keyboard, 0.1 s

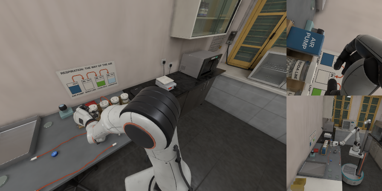R -394 529 495, -10 31 95, -98 -17 -5, 13, tips 25 42 154, 25 91 156, 9 61 105, -14 59 91, -30 56 84. Base. Camera 719, 0 62 79, 100 0 0

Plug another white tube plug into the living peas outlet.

> d7 s20 q4 j1 ring 0 1 -1
